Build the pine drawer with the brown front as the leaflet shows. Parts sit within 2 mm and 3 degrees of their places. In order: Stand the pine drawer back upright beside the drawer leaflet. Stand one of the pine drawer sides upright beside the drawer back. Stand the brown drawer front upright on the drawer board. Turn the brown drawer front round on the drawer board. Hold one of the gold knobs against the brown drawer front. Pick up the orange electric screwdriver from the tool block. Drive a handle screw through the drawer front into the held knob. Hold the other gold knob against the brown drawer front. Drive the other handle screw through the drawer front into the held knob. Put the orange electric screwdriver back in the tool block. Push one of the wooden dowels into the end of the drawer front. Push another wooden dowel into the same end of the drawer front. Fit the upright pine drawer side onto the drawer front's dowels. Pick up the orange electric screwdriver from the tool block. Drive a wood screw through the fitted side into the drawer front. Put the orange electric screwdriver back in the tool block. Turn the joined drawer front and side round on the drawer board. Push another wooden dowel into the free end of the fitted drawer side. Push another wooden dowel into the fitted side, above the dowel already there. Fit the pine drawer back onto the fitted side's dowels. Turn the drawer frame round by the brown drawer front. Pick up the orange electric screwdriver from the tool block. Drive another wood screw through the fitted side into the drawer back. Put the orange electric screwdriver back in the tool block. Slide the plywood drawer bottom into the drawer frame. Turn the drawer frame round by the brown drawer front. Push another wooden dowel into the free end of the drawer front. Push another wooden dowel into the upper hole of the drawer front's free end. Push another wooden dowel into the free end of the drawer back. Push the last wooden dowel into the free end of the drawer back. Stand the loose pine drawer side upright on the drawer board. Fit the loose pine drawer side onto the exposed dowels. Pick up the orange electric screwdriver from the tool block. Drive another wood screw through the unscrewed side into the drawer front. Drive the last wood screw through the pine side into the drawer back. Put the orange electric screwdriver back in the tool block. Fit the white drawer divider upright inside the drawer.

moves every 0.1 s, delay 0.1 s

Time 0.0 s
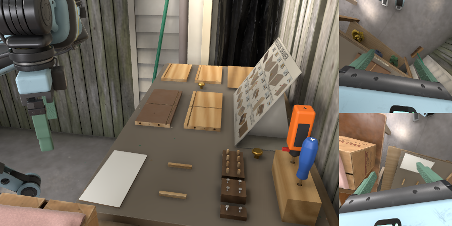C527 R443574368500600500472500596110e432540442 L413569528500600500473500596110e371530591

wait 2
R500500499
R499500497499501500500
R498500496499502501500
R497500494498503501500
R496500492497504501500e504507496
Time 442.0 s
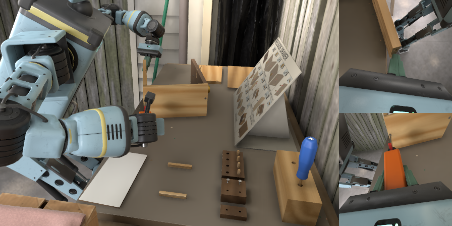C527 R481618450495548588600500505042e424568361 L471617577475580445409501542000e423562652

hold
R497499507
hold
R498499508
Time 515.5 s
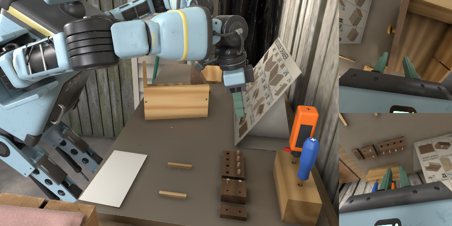C527 R548594418523597496519499598020e462538393 L530596530499600500400499492042e492538596

R506552517e513521509
R506551516500500499500e512522509
R505546511e510521507
R503539506e508519505
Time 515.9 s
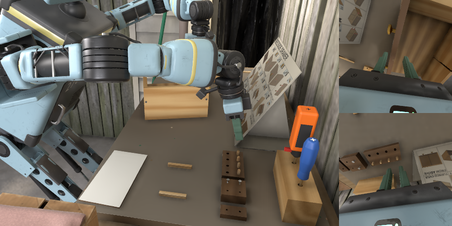C527 R550616425524597495519500598020e467547397 L531596530500600500400500492042e492539597

R501521502
R500508501
hold
hold
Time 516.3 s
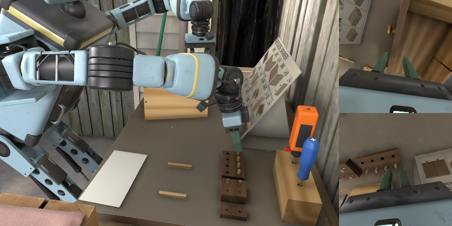C527 R551624425524597495519500598020e469552398 L531596530500600500400500492042e492539597

hold
hold
R500506500 L503515501
R501511500 L505530502
R501513501 L504539502
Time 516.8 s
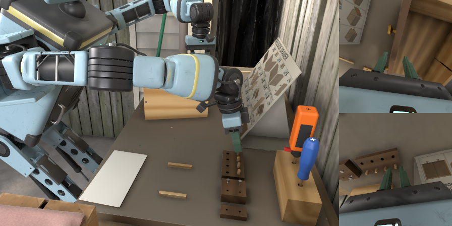C527 R551625426524597495519500598020e469553398 L531600531500600500400500492042e493540597

R501509500 L502538501e504512499
L500530500e504509497
L500518499500500499500
R500500500 L500509500
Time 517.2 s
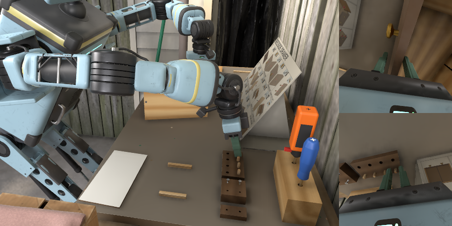C527 R551629426524597495519500598020e470555398 L532614531500600500400500492042e494546597

hold
hold
hold
R500499500500500500480 L500499500500500500460
L500499500500500500460
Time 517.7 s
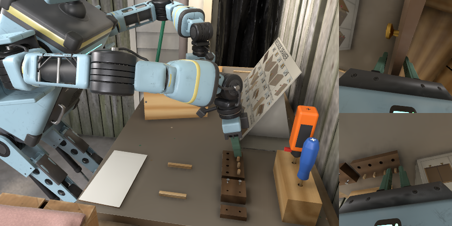C527 R551629426524597495519500598020e470555398 L532616531500600500400500492042e495547597

L500500500500500500465
hold
hold
hold
R500498500 L500499499
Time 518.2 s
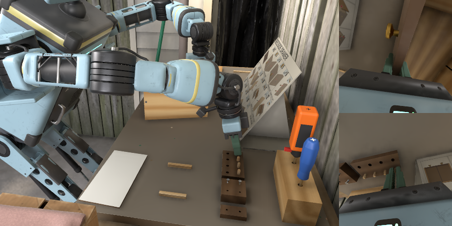C527 R551629426524597495519500598006e470555398 L532616531500600500400500492015e495547597

R500486500 L500489498500502500500
R500475500 L500480494500505500500
R499479500 L498480489500509501500
L495488483499512503500
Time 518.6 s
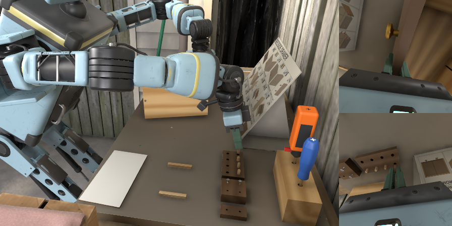C527 R551622426525597495519500598006e469552398 L532612530503600501400503498015e495545596

L495491483500513503500
L496492483500514503500
L495494483499514505500
L493497483500513505500
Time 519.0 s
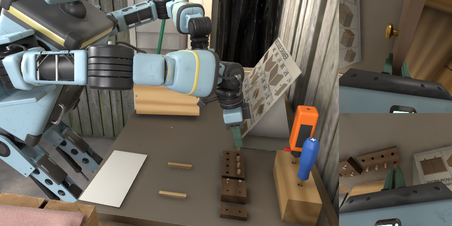C527 R551621426524597495519500598006e469552398 L531609522503600501402503519015e496544592

L493497483500513505500e505498484
L492497484500514505500
L492496485501514505500
L492496485501513504500
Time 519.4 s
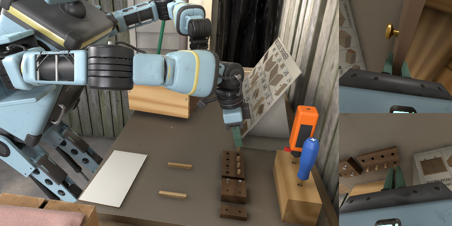C527 R551621426524597495519500598006e469552398 L528610515501600499408501539015e498544586

L491497485501513504500
L490497486501513503500
L490496487501513503500
L490496487502514504500
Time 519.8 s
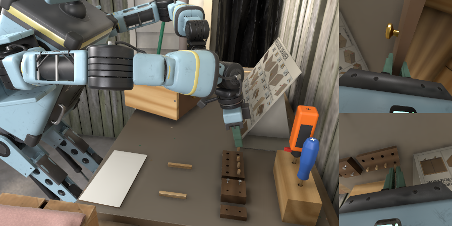C527 R551621426524597495519500598006e469552398 L525610509501600499418501557015e500545582

L489497487502514504500
L489497487502513503500e501497490
L488497489502513503500e501497490
L488496490503514503500e501497489
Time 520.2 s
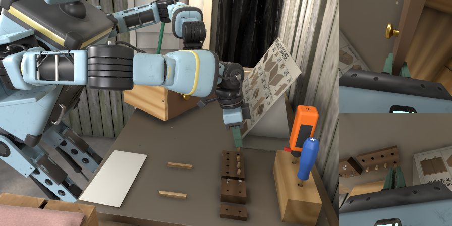C527 R551621426524597495519500598006e469552398 L521610503500600499432501573015e501545577

L487497489503514503500e501498490
L487497490503514503500e501499491
L487497491503513503500e501500492
L487497492503513502500e501500492
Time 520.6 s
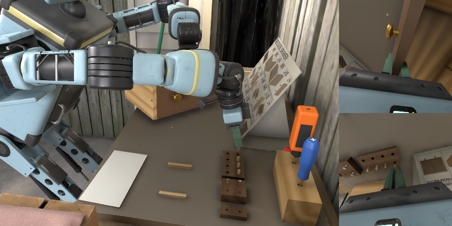C527 R551621426524597495519500598006e469551398 L516610498499600499450501587015e501545574

L487496492503514502500e500497493
L487496493504514502500e500496491
L487496494504513502500e500497493
L487496494504513502500e500497494
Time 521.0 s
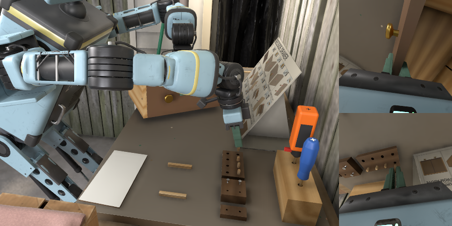C527 R551621426524597495519500598006e469552398 L511610495499600499469501595015e502545571

L487497495504514502500e500498495
L487497495504514501500e500497494
L487497496504514501500e500497495
L486496496504514501500e500497495
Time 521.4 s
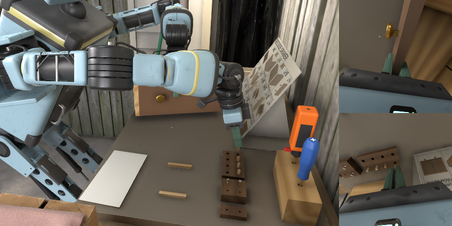C527 R551621426524597495519500598006e469552398 L506610492499600499490501600015e502546569

L486497498505513501500e500497495
L487497498505513500500e500497496
Re500497502 L488496499504514500500e500496496
L488497500504514500500e500497497
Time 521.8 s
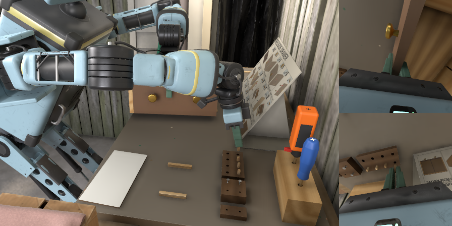C527 R551621426524597495519500598006e469552398 L500610491499600500512500599015e502546567

L488496500504513500500e500496498
L488497501505513500500e501499498
L488496501504514500500e500496498
L489497502504514500500e500496500
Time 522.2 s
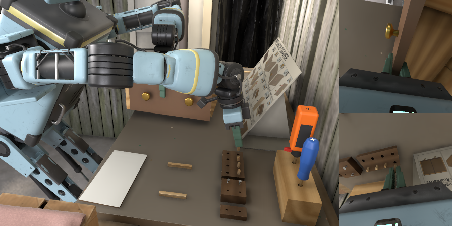C527 R551621426524597495519500598006e469551398 L495610491499600500533500594015e502547567

L489497502504513499500e500496499
L490496503505513498500e500494499
L490496503504514498500e500495499
L491496504504514499500e500495501
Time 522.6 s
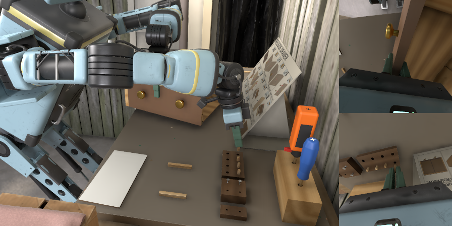C527 R551621426524597495519500598006e469551398 L490610492499600500552500585015e502547567

L491497505504513499500e500495502
L492497505504513498500e500495502
L492496505504514497500e500495502
L493496505504514498500e500495502
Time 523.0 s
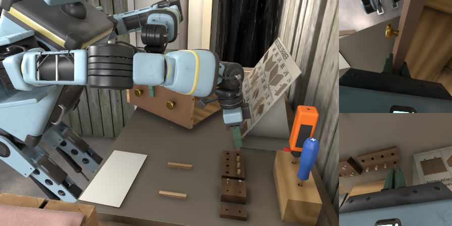C527 R551621426524597495519500598006e469551398 L487610493499600500569501572015e502547568

L494496506504513498500e500495503
Re502497501 L494496506503513497500e500495504
L494497506503514497500e500495505
Re502498500 L495497506503514497500e500495505
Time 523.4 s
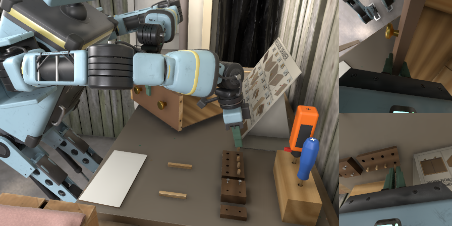C527 R551621426524597495519500598006e469551398 L484610496499600500583501556015e502548570

L496497508504513497500e499498505
Re500496500 L498494506503513497500e500493506
L496498508503514498500e500496506
L499495506502514497500e499493507
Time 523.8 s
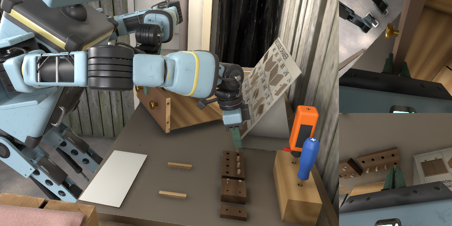C527 R551621426525597495519500598006e469552398 L482610499498600501593501536015e502549572

Re502501500 L498498508503513496500e500497507
L500495506502512496500e500495507
L500496504502507496500e500494505
Le499497502
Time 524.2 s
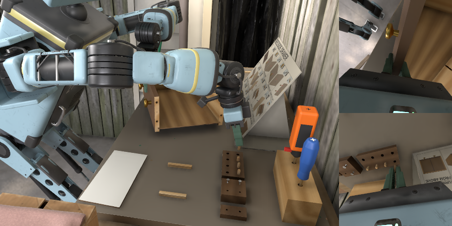C527 R551621426524597495519500598006e469551398 L482610501499600501599501517015e502549575

L501495500501500495500e500493502
Le500493501
Le499495501
Le501495499
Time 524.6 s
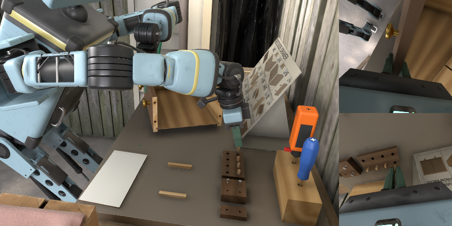C527 R551621426524597495519500598006e469552398 L481610502500600501599500516015e502550575

L501496500501500496500e501495500
Le499494501
Le499495500
Le499495499
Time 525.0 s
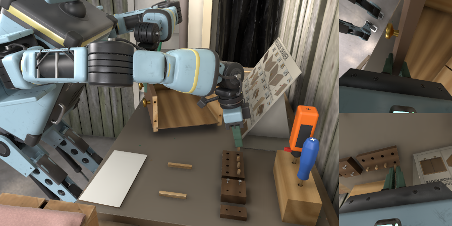C527 R551621426524597495519500598006e469550398 L481610502500600500599500516015e502550575

Le499494499
Le499494499
Le499494500
L501496502501505496500e500495503
L501496505502511496500e498496505
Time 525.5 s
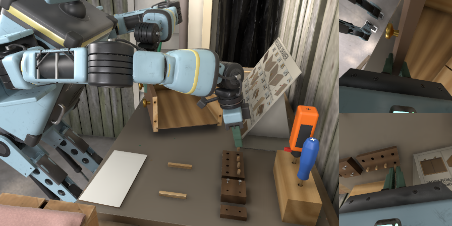C527 R551621426524597495519500598006e469550398 L481610502500600501599500516015e502550575

L501496507502514496500e499495507
L501496508502514496500e499495508
L503495507501513496500e499495509
L503499507501512496500e499498508
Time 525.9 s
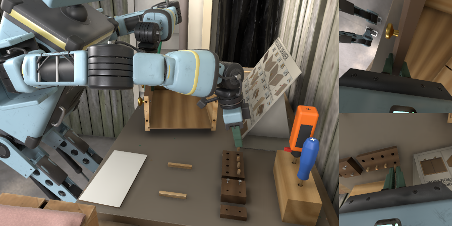C527 R551621426525597495519500598006e469551398 L482610504500600501600500497015e501550578

L503505505500509496500e500501506
L502513503500506496500e502507504
L501513501e502505501
L500510501501500497500e501502499
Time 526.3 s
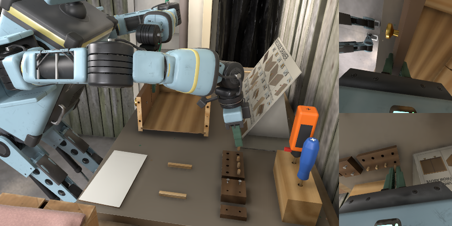C527 R551620426525597495519500598006e469550398 L483613507501600500598499482015e501553581

L501503500e501499499
Le500500499
Le500499499
Le500498499
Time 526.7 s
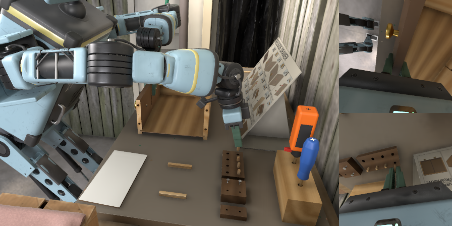C527 R551621426524597495519500598006e469550398 L483615507500600501598500481015e502554581

Le500499499
Le500498499
R501499499500499500500 L501507500500500500525e500498500
R503494497497491496500 L501504500
R507487495494481491500 L500498500
R508481494493475489500 L499484500
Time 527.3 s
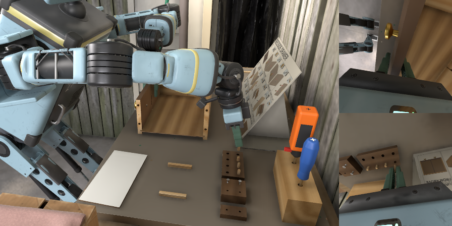C527 R551620425527596495514501599006e468550397 L483617507499600501598501481036e502554581

R507481493492474488500 L499473500
R507483494492474488500 L500466500
R506485496491474488500 L500465501
R505486497491475488500e486496484 L500468503500495502500
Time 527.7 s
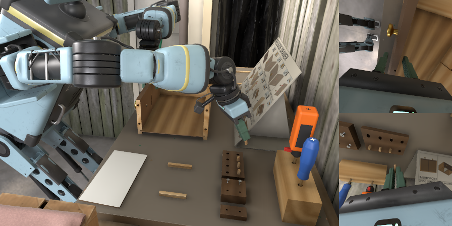C527 R555613423544590498477513596006e463548390 L483606507501600500598500481040e501548581

R503488498491475487500e486497484 L501473506499488503500
R501490500490475487500e486500484 L503482510497481504500e492491518
R500493501489475487500e486502484 L504492512497477505500
R499495503489476487500e487502486 L504497513497477505500
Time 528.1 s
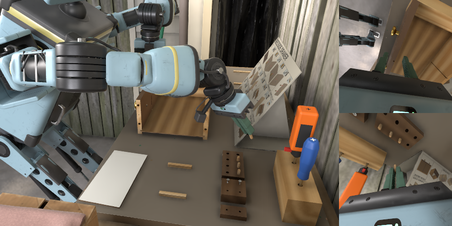C527 R556607422560580506448533579006e457547383 L483595509497600498600503497040e498543586

R497498503489476486500 L504498513497477505500
R494498505489477486500 L505497514497476505500
R492497506489477485500 L505497516498476506500
R491498507488477485500 L505499519498476507500
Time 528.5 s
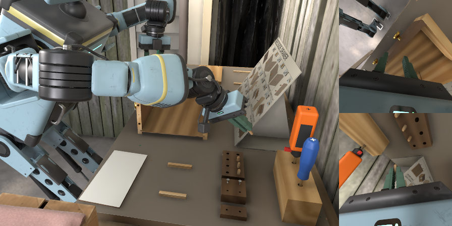C527 R555606423571568517434557549006e451549377 L485594515491599491594511532040e494544596

R489499507487478485500 L506499520498476507500
R487498508487479484500 L508499522499477507500e484504527
R485498508488479484500 L508499523499477507500e482504527
R484498509488479484500 L508499524499477508500e481505526
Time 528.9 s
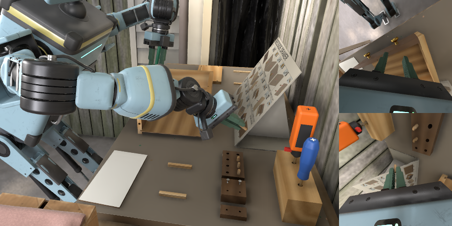C527 R550605426578555530439578515006e445552371 L488593524485598485576521562040e488547608

R482498510487479483500 L508500525500477508500
R480498511487479482500 L509499526500477508500
R478499510487480482500 L508500526500478509500
R476498511487481482500 L509500526501478510500
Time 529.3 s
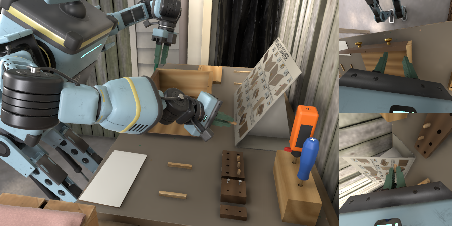C527 R542604431579542545461590482006e438556366 L492593534480595478547529583040e480550619

R474498511487481482500 L509500526502478510500
R472499511487481481500 L509499525502478510500
R471498511488481481500 L508499525501478511500
R469499511488481481500 L508500524502478511500
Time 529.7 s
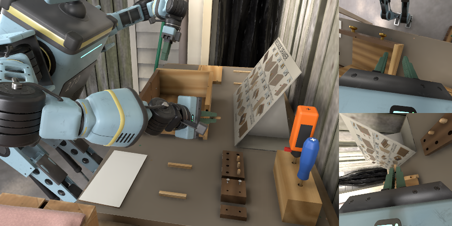C527 R531603435574532560496590457006e431561362 L495593545475593472512532594040e472554627

R468500511488481480500 L507501523502478511500
R466504510488481480500 L507502520503479511500
R465506509488482480500 L506503519503479512500
R463509509489482480500 L506504517503479513500
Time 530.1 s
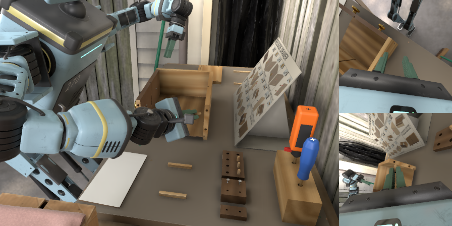C527 R517603440563524574534576446006e422566359 L499593555470589465476528593040e466557632

R462512509490481480500 L505505516503480513500
R461516508490481479500e486508497 L504507513504480513500
R460519507490481479500e488507498 L503509511504480513500
R459522506490481479500 L498518505504481513500e492503504
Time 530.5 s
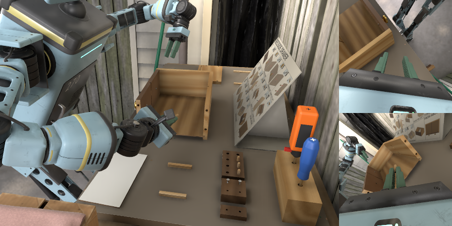C527 R501608444548520585569551449006e415571357 L501595562465584459444516581040e463559634

R458524506490481479500 L493527498503483512500
R457525506490481479500 L489532490502488508500
R458525506490481479500 L486536484501493504500
R468520511493485484500 L484536481501497502500
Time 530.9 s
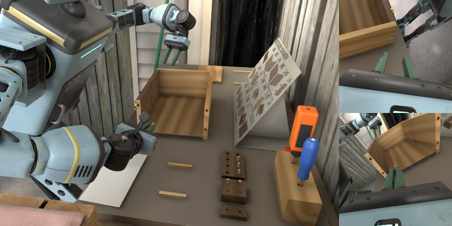C527 R483618447529521593592519467006e410574356 L498606562461580454425501566040e460561636

R482513518496491490500 L484534481
R493506515498495495500 L489523486
R499502506
R500500501
